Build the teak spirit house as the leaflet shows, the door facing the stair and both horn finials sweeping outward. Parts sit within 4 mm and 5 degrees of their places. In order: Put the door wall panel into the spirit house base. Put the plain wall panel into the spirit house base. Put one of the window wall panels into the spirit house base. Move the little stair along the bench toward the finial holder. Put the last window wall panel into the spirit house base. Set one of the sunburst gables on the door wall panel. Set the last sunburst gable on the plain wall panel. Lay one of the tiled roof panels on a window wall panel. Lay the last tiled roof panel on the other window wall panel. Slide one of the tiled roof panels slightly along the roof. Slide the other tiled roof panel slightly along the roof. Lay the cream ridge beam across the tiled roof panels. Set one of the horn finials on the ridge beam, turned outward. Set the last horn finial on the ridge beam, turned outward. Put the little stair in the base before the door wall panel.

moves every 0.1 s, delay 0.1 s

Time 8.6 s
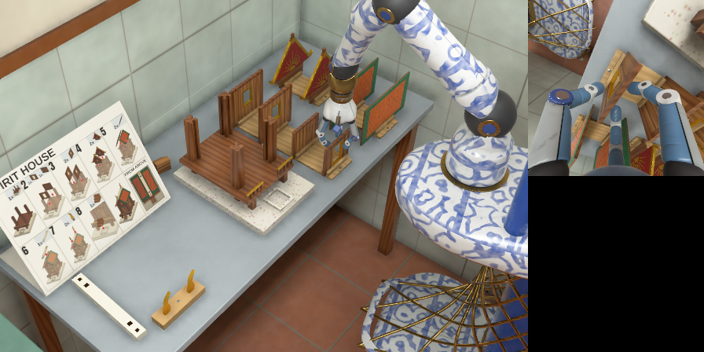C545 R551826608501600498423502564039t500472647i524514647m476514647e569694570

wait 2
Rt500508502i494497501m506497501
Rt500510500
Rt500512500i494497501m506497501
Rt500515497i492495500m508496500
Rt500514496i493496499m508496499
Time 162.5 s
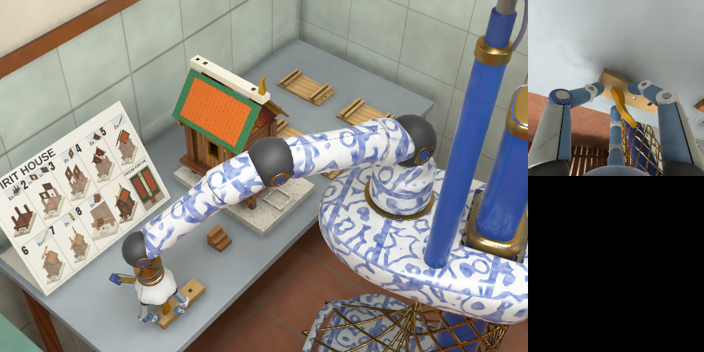C545 R444842482510599512563485576036t500472647i522512647m478512647e504735493

Ri494497501m506497501
Ri494497501m506497501
Ri493496500m506496500
Ri492495498m508496499
Ri493495498m507496498
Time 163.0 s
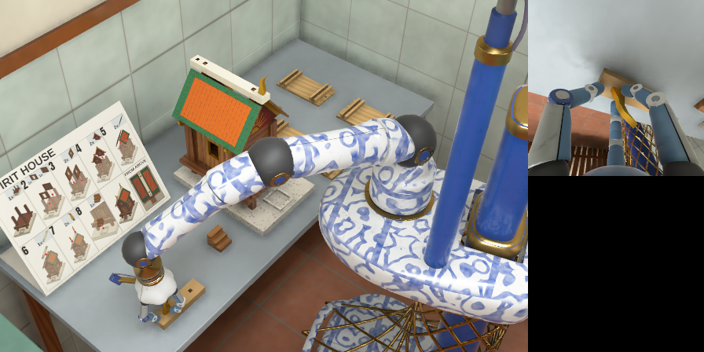C545 R444841482510599512563485576025t500472647i514509649m486508648e504735493

Ri495497498
Ri492496497m508496497
Ri489495496m510495497
Ri488496495m510496497
Ri486496494m512497496
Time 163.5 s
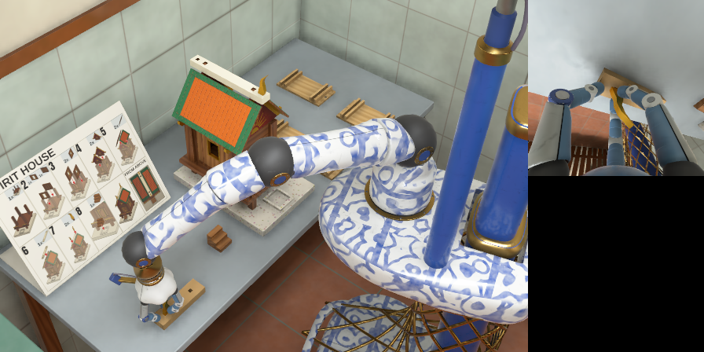C545 R444841482510599512563485576017t500472647i510504648m490504648e504735493

R500499500i485497492m514497493
R500492500i484498492m515498493
R500483501
R501471510500499500500
R501464520500496500500
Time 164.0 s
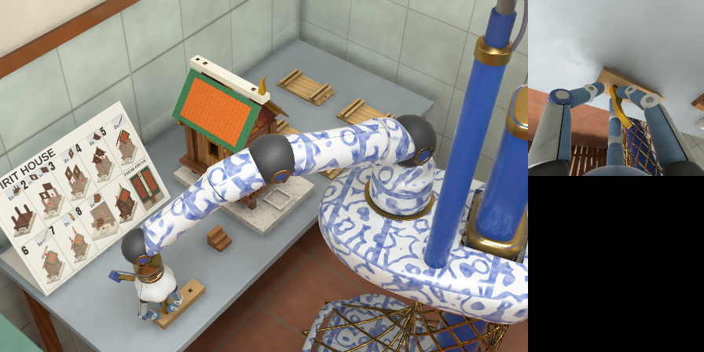C545 R444838483510599512563485576017t500472647i510504648m490504648e504732493

R502459531500491500500
R503457537500486500500
R504457541499484500500
R504457543500483500500
R504458544500483500500
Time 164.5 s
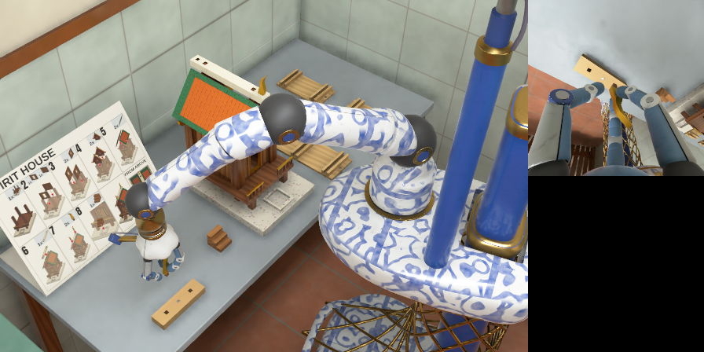C545 R445815500506599512546487588017t500472647i510504648m490504648e511708505

R504460544500483499500
R504460545500483499500
R504461545500483500500
R505462546500483500500
R505463547500483499500
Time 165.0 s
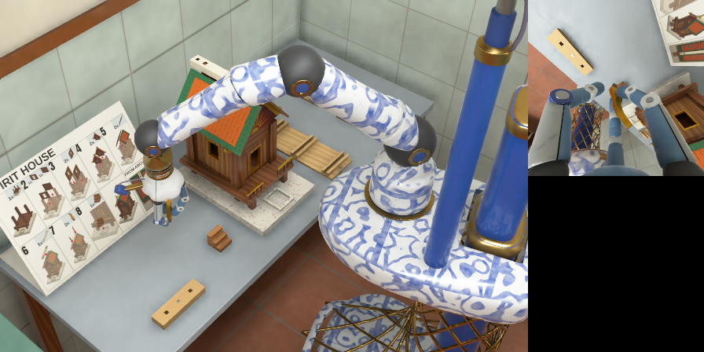C545 R447795523501599512517488598017t500472647i510504648m490504648e519694519

R505464548500483499500
R505465548499483500500
R505466548499484500500
R505468549500484499500
R505468551500483499500
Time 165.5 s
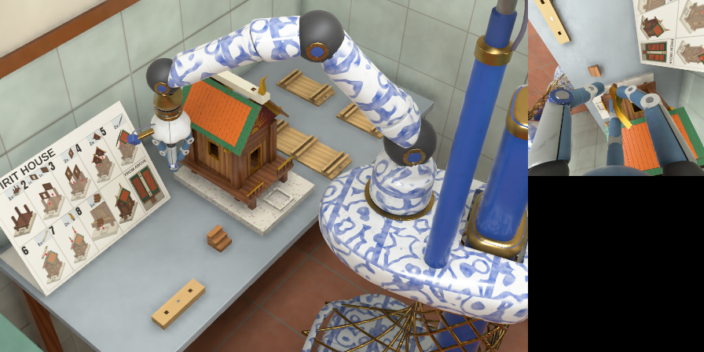C545 R450776548498599511487489599017t500472647i510504648m490504648e527686532

R506469551500483499500
R506471551500483500500
R506473552500483500500
R506474553500483500500
R507475554500483499500
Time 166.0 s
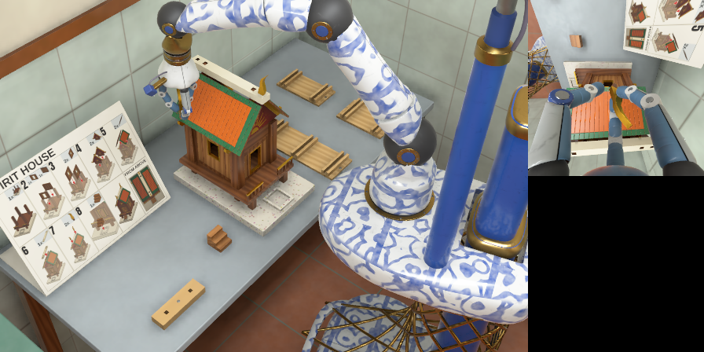C545 R453761575496600509457490590017t500472647i510504648m490504648e531685543

R507478554500483499500
R507480556500483499500
R507484554500484500500
R506487551500485500500
R505493542500487500500
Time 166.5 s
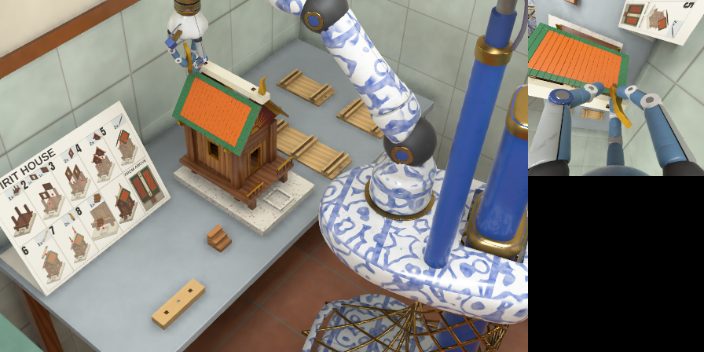C545 R456751603494600506432492573017t500472647i510504648m490504648e529692558

R505499533501490499500
R503504519501495500500
R501507507500498500500
R500506501
hold
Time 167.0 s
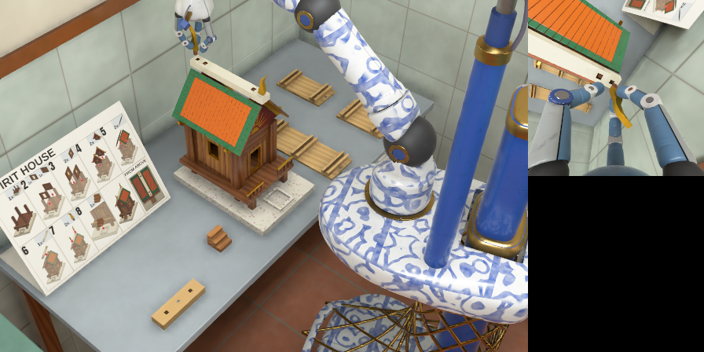C545 R458751614494600505424492564017t500472647i510504648m490504648e527696564

R500500500501500500500
R500500500
hold
hold
R500500499502501500500
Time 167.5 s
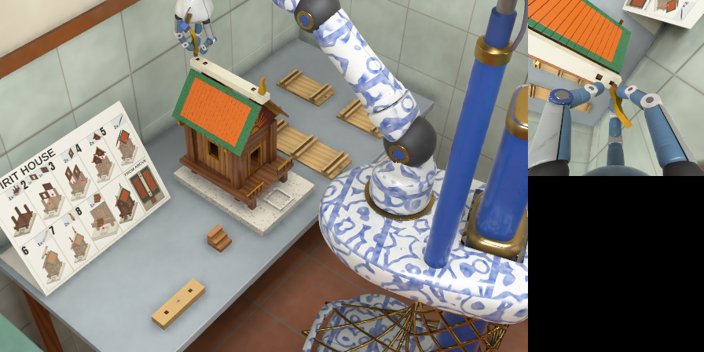C545 R458752615494600506424492564017t500472647i510504648m490504648e527696564

R501501496506503499500
R502502495507503499500
R502502497
R502503500
R501503502
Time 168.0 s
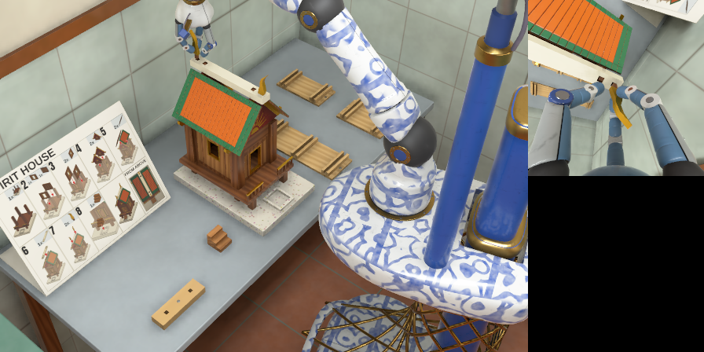C545 R458753614495599513426488566017t500472647i510504648m490504648e529692560

R500503502
R500503502
R501503502
R501502501
R500501500
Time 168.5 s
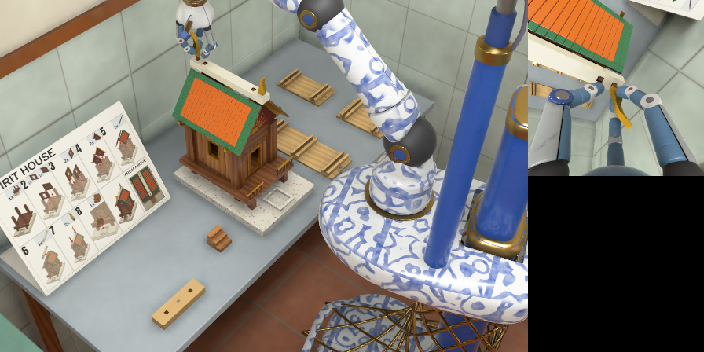C545 R459755614495599513426488566017t500472647i510504648m490504648e529693560

R500502500
R500504500
R500504500
R500504499
R500504499
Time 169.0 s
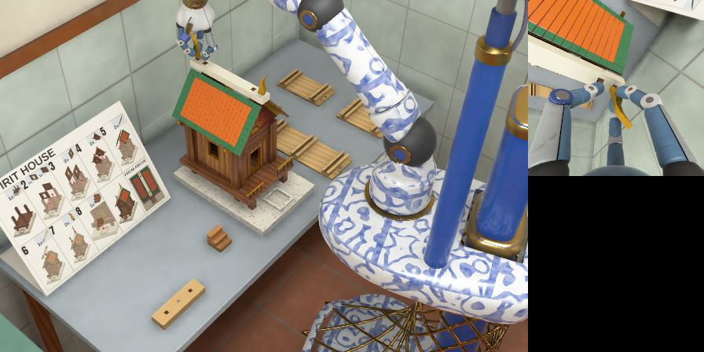C545 R459756614496599513426488566017t500472647i510504648m490504648e528693560

R500504500
R500504500
hold
hold
hold
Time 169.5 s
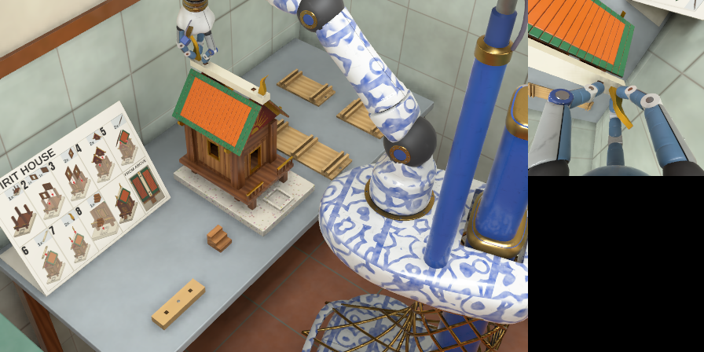C545 R459758614495599513426488566017t500472647i510504648m490504648e528693560

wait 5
Ri499500499m502500499
Ri499500500m501500500
Rt500499500i501500500m499500500
Rt500498500i501501500m499501500
Rt500497500i501501499m499501499
R500498500t500496500i502502499m498502499
R500492500t500492500i510507499m490507498
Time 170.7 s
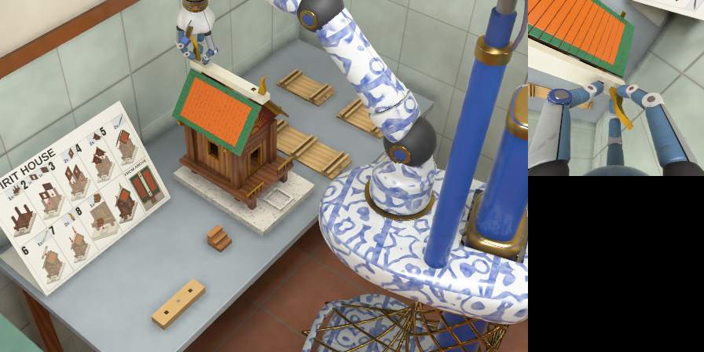C545 R459758614496599513426488566021t500470647i512505648m488505648e528693560

R500485500i513509499m487509498
R501475500t500497500m489508499
R500467500t500501500
R499468499t500504500i502502500m498502500
R497476495t500505500
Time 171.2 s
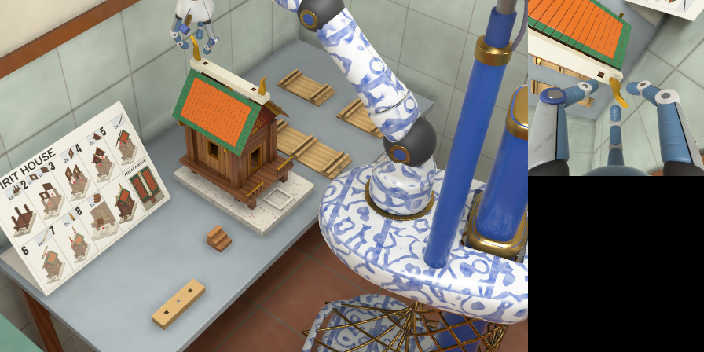C545 R459746614495599513426488566045t500464647i524513647m476514647e528693560

R489485484500500500500t500505500
R481493473500500501500t500505500
R477507467500499502500t500504500
R478519468
R483532475500499502500
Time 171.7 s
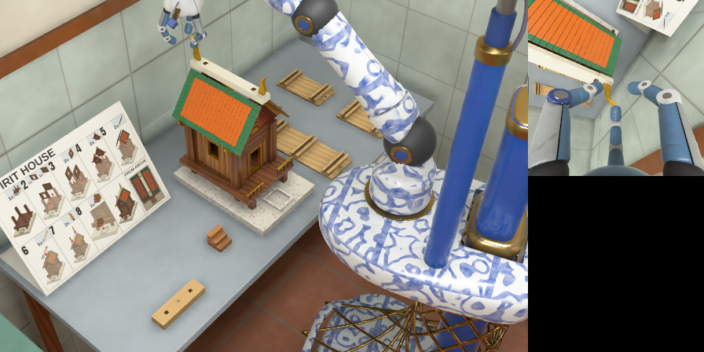C545 R451743603494599513425486565040t500472647i524514647m476514646e525693555

R488540484500499502500
R494538492500499502500
R497531497499499502500
R500521499
R501513500500500501500
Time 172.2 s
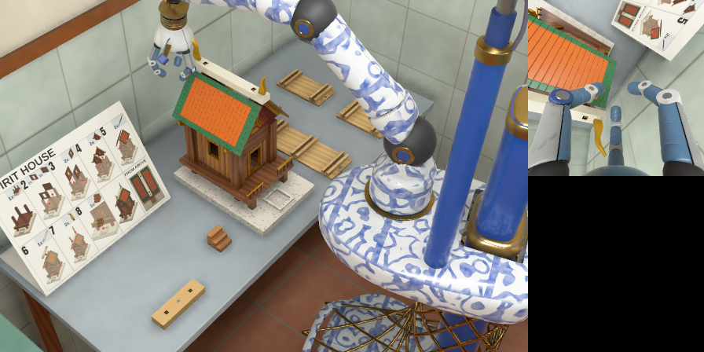C545 R446761597491599513425485564040t500472647i524514647m476514646e525693553

R500506500
hold
hold
hold
hold
B495502500
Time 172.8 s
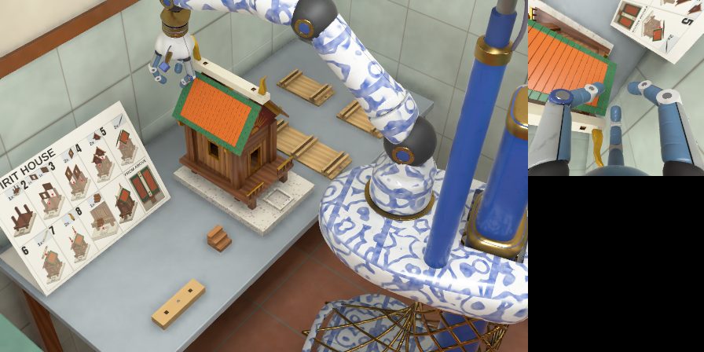C545 R446763597490599513425484564040t500472647i524514647m476514646e525693553

B487506500
B477510500
B469513501
B461517501
B455519501
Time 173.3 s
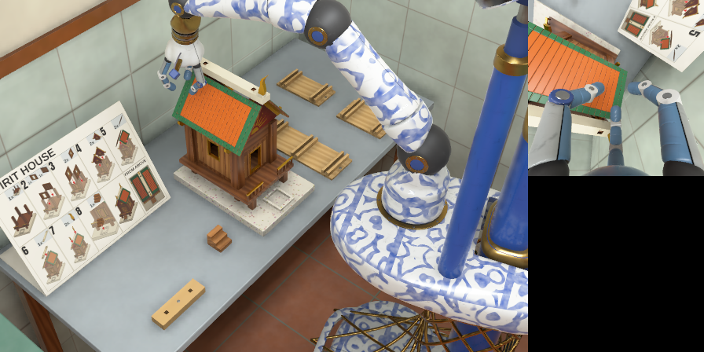C545 R455763587490599513425484564040t500472647i524514647m476514646e534693543

B451521500
B449522500
B449523501
B450522501
B453520501
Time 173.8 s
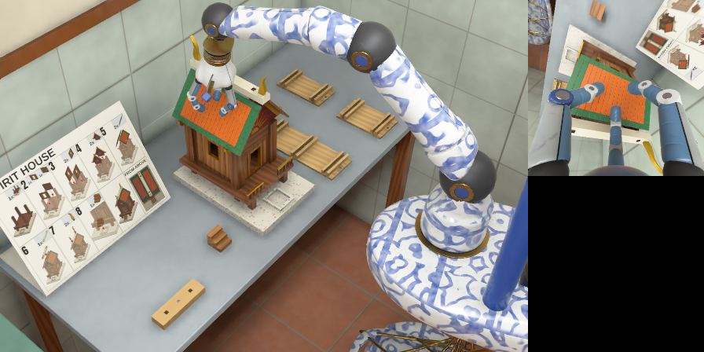C545 R475763566490599513425484564040t500472647i524514647m476514646e554693522

B459518500
B466515500
B474511500
B484507501
hold
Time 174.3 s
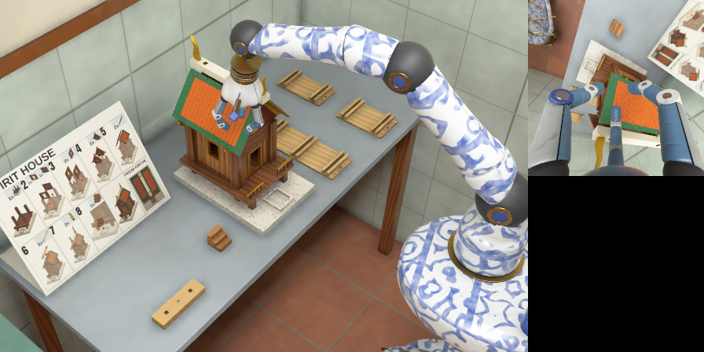C545 R488763553490599513425484564040t500472647i524514647m476514646e566693510

hold
hold
hold
hold
hold
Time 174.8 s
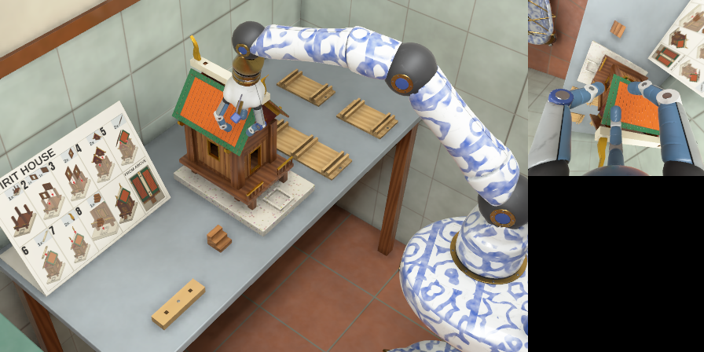C545 R487763553490599513425484564040t500472647i524514647m476514646e566693510

hold
hold
R497497495t500496500i503502500m497502500
R494498488t500491500i508505500m492505500
R489509480t500486500i512507500m488507500
R486524475500499501500
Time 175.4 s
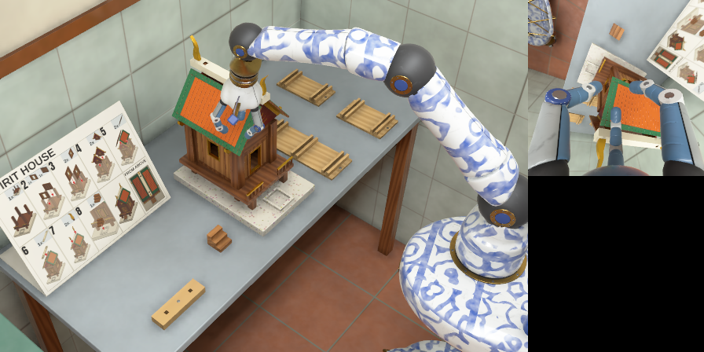C545 R485764548490599513425484564054t500464647i530517647m470517647e565693508

R485538477t500494500
R488547480500499502500
R491552485
R493553488499499502500
R494554491
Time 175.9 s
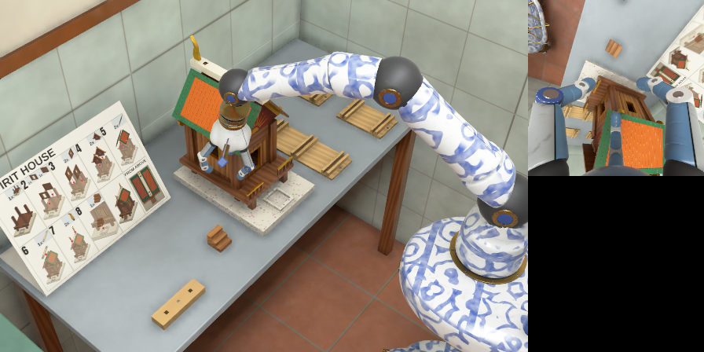C545 R479788539488598512424483562068t500458647i536521647m464521647e558699505

R495554493500500502500
R496554495500500502500
R497554496500499502500
R498553498
R498551498
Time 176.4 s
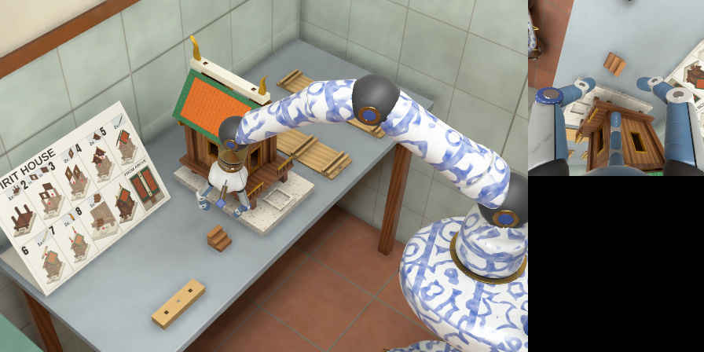C545 R476817536486598512424482562068t500458647i536521647m463521647e550711507

R499543499500500501500
R500535500
R500524501
R500515501
R500506500
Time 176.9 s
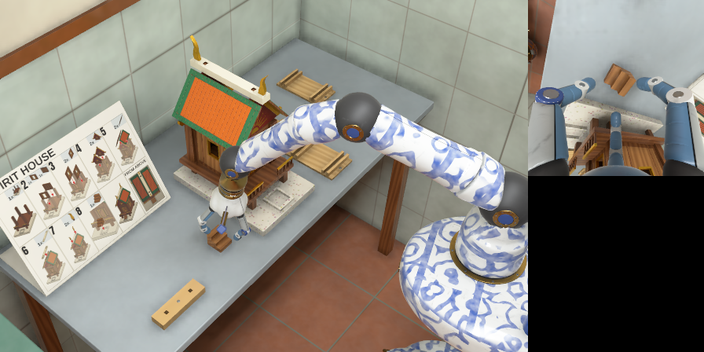C545 R476833536486598512424481562068t500458647i536521647m463521647e545720508

hold
hold
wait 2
R499507500
R499515500
R499524500501500500500
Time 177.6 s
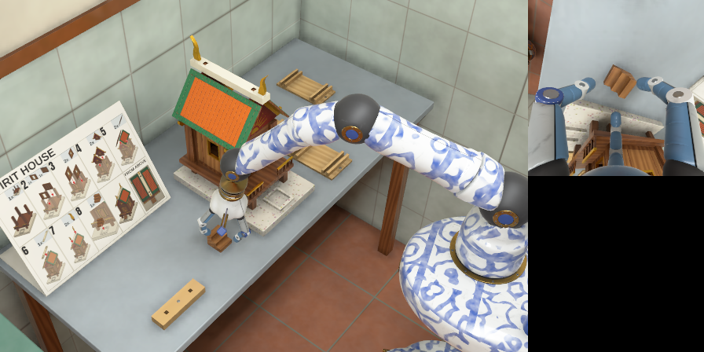C545 R476835536485598512424481562068t500458647i536521647m463521647e544723508

R499527500
R499522500
R500514500
R500506500
hold
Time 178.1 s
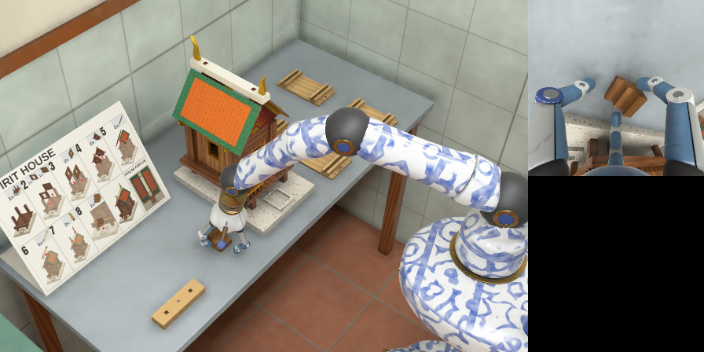C545 R476846536485598513424481562068t500458647i536521647m463521647e542730508

hold
hold
Ri491495500m509495500
hold
Ri491495500m509495500
Ri494496500m507496500
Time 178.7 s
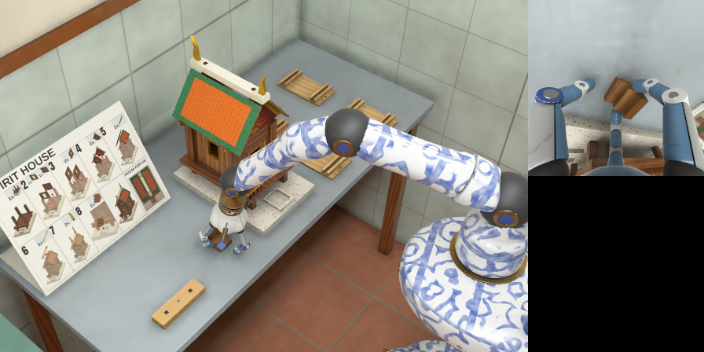C545 R475846536485598513424480562057t500458647i529517647m471517647e542730508

Ri494496500m507496500
Ri490495499m509495499
Ri489496498m511496499
Ri487496497m513496497
Ri485497495m515497496
Ri484498495m516498495
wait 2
R501492500
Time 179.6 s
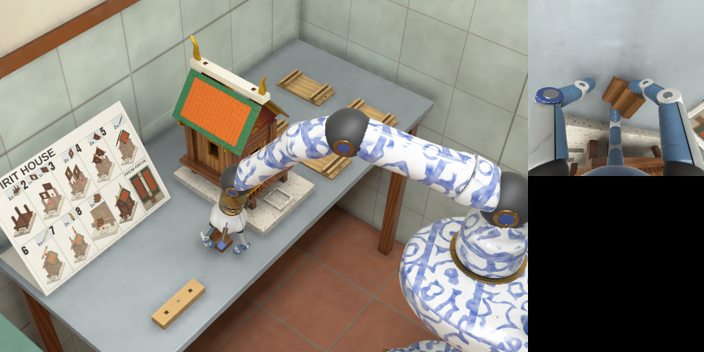C545 R475846536485598513424480562053t500458647i527514648m473514648e542729508

R503483499500500501500
R511469495500500502500
R522462491500501503500
R535463495499501504500
R546471502499501505500
